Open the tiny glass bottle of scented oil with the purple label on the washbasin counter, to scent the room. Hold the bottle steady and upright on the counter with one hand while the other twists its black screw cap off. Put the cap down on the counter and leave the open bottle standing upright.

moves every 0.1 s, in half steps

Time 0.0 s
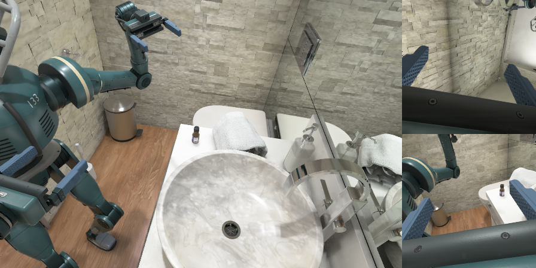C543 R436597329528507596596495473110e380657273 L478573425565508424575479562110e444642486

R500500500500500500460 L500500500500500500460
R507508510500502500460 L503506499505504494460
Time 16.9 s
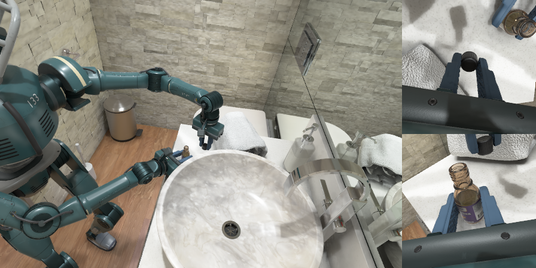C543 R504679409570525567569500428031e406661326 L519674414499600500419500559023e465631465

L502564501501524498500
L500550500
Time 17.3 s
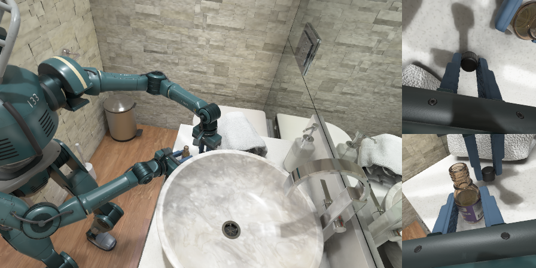C543 R504679409570525567569500428031e406661326 L519684414500600500426500567023e464634465

L500514500
hold
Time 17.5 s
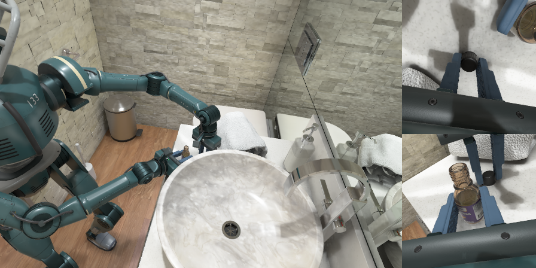C543 R504679409570525567569500428031e406661326 L519686414500600500426500567023e464635465

hold
L500504500500500500522
hold
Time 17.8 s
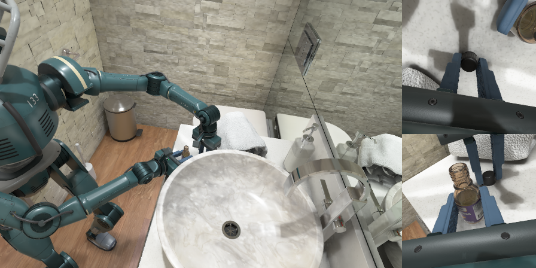C543 R504679409570525567569500428031e406661326 L519686414500600500426500567023e464635465

hold
hold
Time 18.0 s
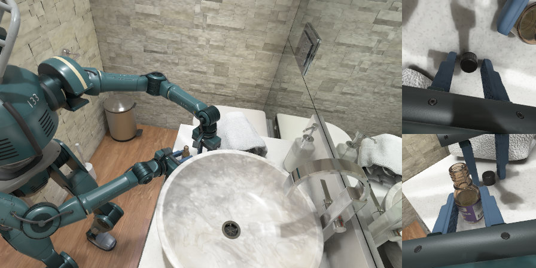C543 R504679409570525567569500428031e406661326 L519687414500600500426500567041e464635465

hold
hold
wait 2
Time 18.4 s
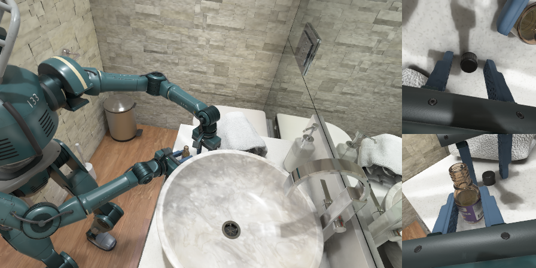C543 R504679409570525567569500428031e406661326 L519687414500600500426500567045e464635465

L500480500
L500460500
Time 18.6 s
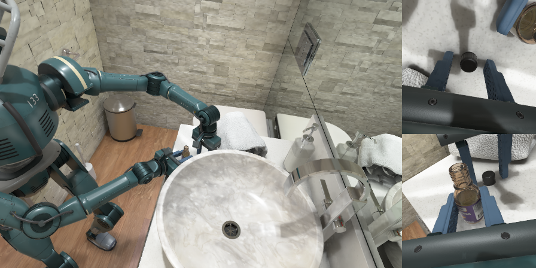C543 R504679409570525567569500428031e406661326 L519685414500600500426500567045e464635465

L502436501
L500422500
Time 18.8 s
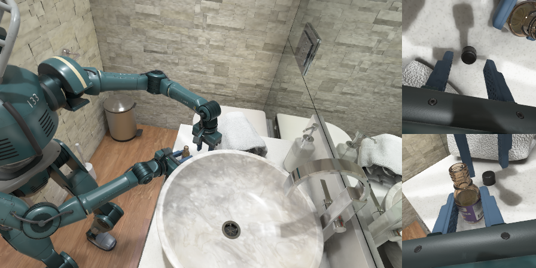C543 R504679409570525567569500428031e406661326 L519681414500600500426500567045e465633465

L495408497
L485410495
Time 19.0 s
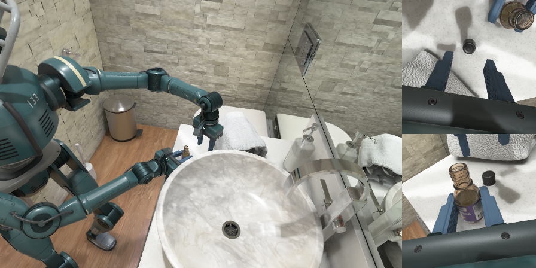C543 R504679409570525567569500428031e406661326 L518669413500600500426500567045e465630465

L457434489
L430462480
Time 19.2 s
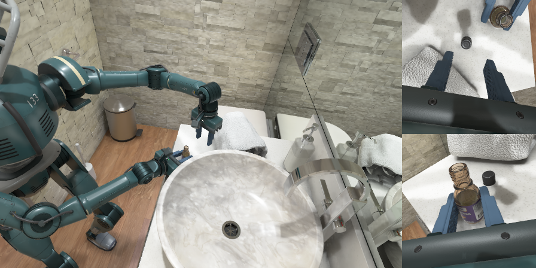C543 R504679409570525567569500428031e406661326 L515661412501600500426500567045e465627466

L421490476
L427510477499500502500
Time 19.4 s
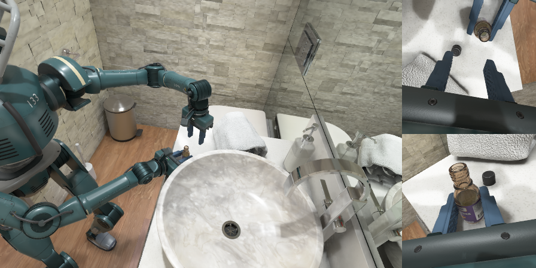C543 R504679409570525567569500428031e406661326 L506659410501600500426501567045e464627468

L451534486
L478546494
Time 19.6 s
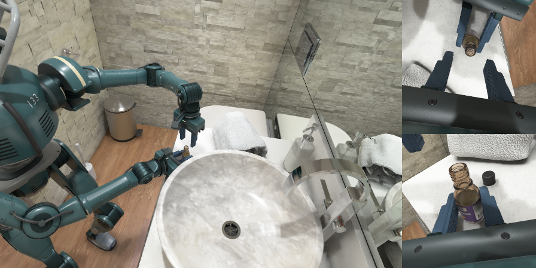C543 R504679409570525567569500428031e406661326 L501661408501600500426501567045e462628470

L495546497
L501536498
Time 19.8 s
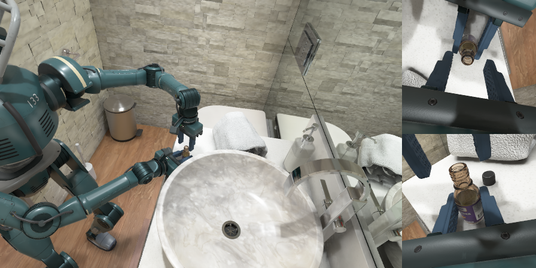C543 R504679409570525567569500428031e406661326 L499666408500600500426500567045e462630471

L502520501
hold
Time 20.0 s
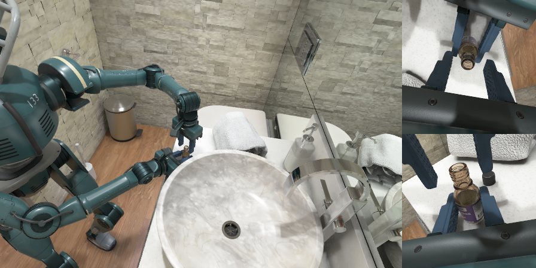C543 R504679409570525567569500428031e406661326 L500670408500600500426500567045e461630471

hold
hold
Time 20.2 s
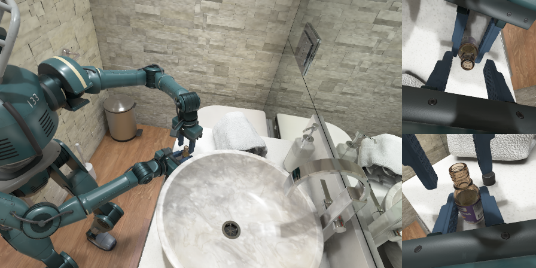C543 R504679409570525567569500428031e406661326 L500670408500600500426500567045e461630471

R502502501499500502524 L502500501500500500460
L504500500500500500460
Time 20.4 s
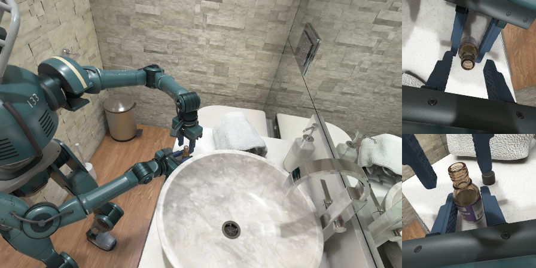C543 R504680409570526567569500428033e406661326 L500670408500600500426500567045e461630471

L504500500500500500460
L500500500500500500464
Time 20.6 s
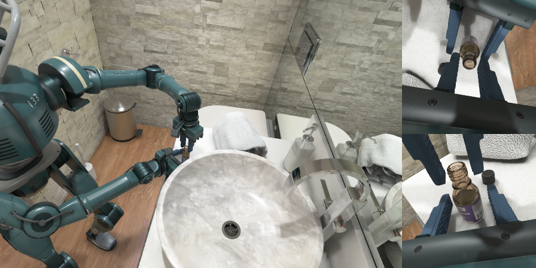C543 R504680409570526567569501428055e407661326 L500670408500600500426500567023e462630471

hold
hold
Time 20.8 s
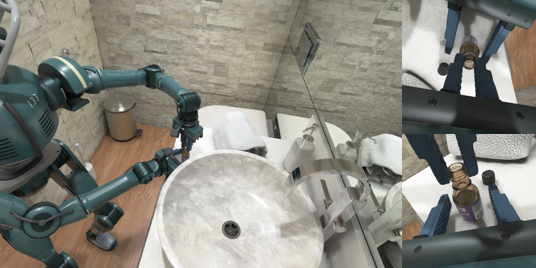C543 R504680409570526567569500428055e407661327 L500670408500600500426500567017e461630471

hold
hold
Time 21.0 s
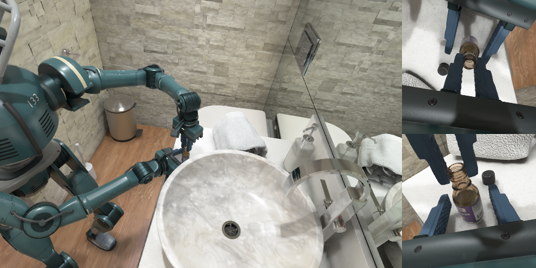C543 R504680410570526567569500428055e407661327 L500670408500600500426500567017e461630471

R485494489 L504490511
R471488473 L509480524
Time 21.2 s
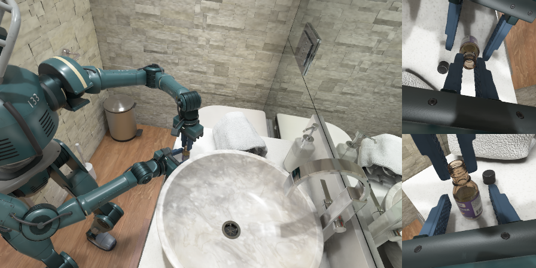C543 R502679408570526567569501428055e406662326 L501669410500600500426500567017e461630471

R455478455 L514480542
R447468449 L518486557
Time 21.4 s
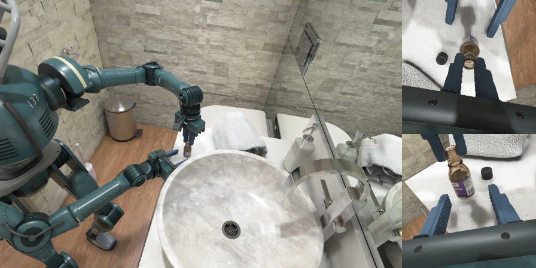C543 R497676403570526567569500427055e402667321 L502667415500600500426500567017e460629474

R444462445 L522494570
R447458449 L523498573
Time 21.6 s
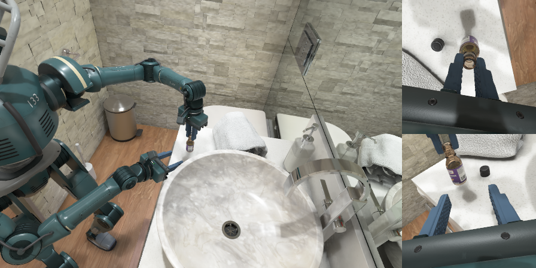C543 R491672397570526566569500427055e397671315 L505666422500600500426500567017e457627477

R452460456 L523502568
R463466465 L520504560
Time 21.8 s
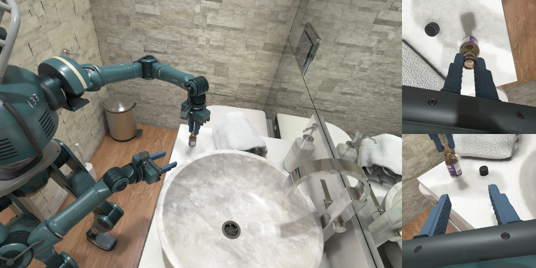C543 R486668393570526566569500427055e393673310 L507666429500600500426500567017e455626481

R480480482 L515510549
L512514536
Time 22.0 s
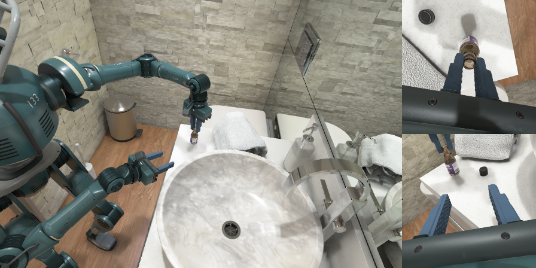C543 R485666391570526567569500427055e392673307 L508668434500600500426500567017e453625483

L509516524
L504514511
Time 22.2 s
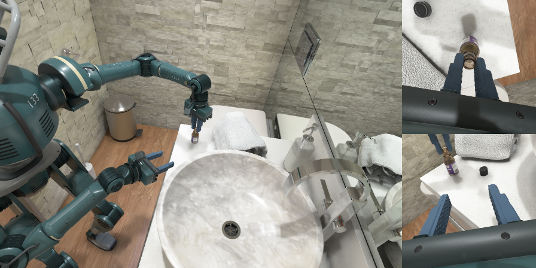C543 R485666391570526567569500427055e392673307 L509669436500600500426500567017e452625484

R500500500 L500508504
hold
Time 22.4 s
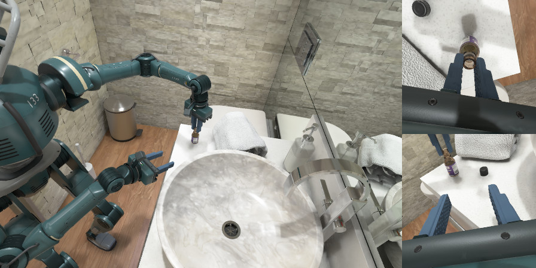C543 R485666391570526567569500428055e392673307 L509670436500600500426500567017e452625484

hold
hold
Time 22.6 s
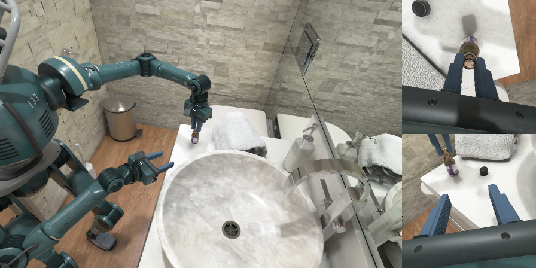C543 R485666391570526567569500428055e392673307 L509670436500600499426500567017e452625484

L502502501502500501528
hold
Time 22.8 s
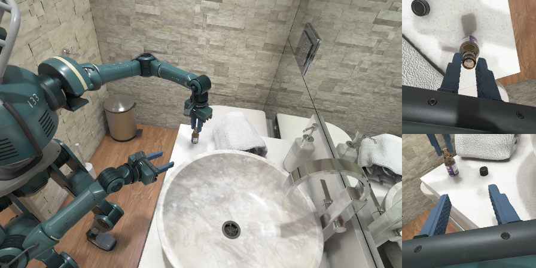C543 R485666391570526567569500428055e392673307 L509670436500600500426500567026e452625484

hold
hold
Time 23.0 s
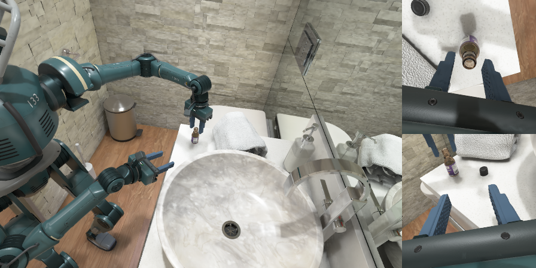C543 R485666391570526567569500428055e392673307 L509670436500600500426499567044e452625484

hold
hold
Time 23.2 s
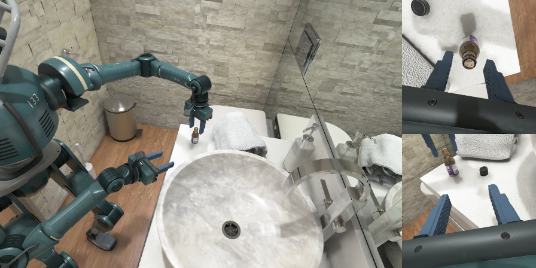C543 R485666391570526567569500428055e392673307 L509670436500600500426499567045e452625484

hold
hold
L498478499
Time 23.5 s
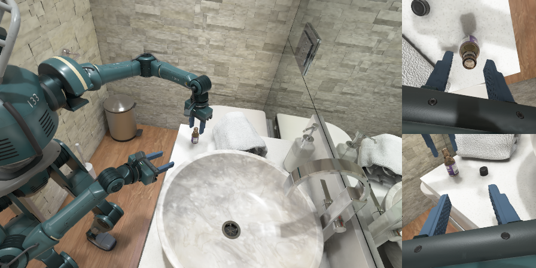C543 R485666391570526567569500428055e392673307 L509670436500600500426499567045e452625484

L498454499
L494430499
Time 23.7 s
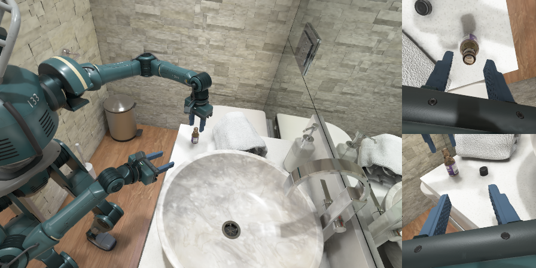C543 R485666391570526567569500428055e392673307 L509665436500600500426500567045e452624483

L489414499
L483408499
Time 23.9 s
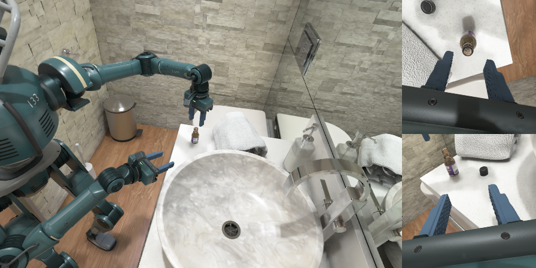C543 R485666391570526567569500428055e392673307 L508657436500600500426500567045e453623483

L478410499
L477424498e504474500
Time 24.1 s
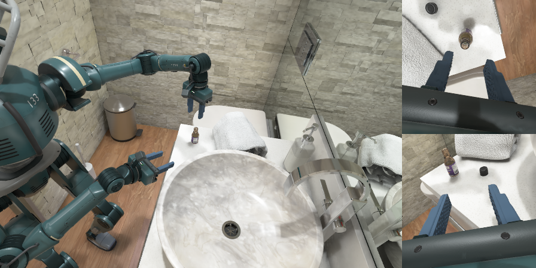C543 R485666391570526567569500428055e392673307 L506647436500600500426500567045e454621482

Re498502499 L477440498e496460505
Re503496495 L485466499500500500500e494470508
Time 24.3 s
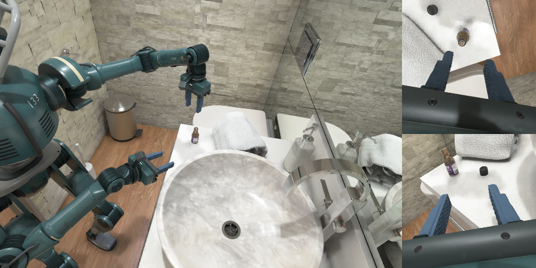C543 R485666391570526567569500428055e392673307 L504640436500600500426500567045e454617482

hold
hold
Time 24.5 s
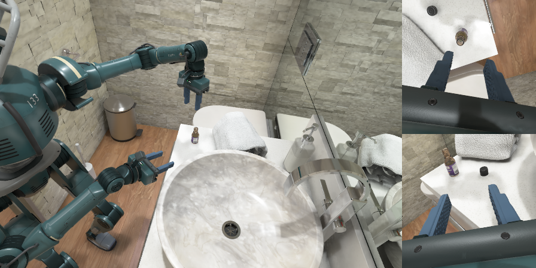C543 R485666391570526567569501428055e392673306 L503639436500600500426500567045e454616483

hold
hold
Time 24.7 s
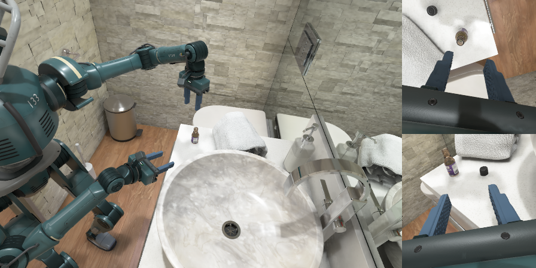C543 R485666391570526567569501428055e392673306 L503639436500600500426500567045e454616483

hold
hold
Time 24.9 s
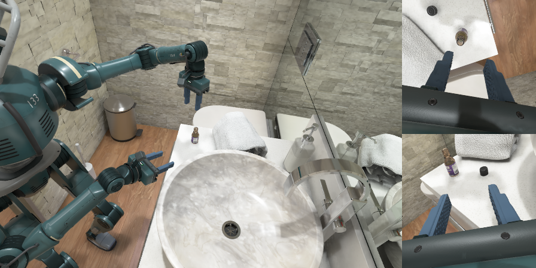C543 R485666391570526567569501428055e392673306 L503639436500600500426500567045e454616483

hold
hold
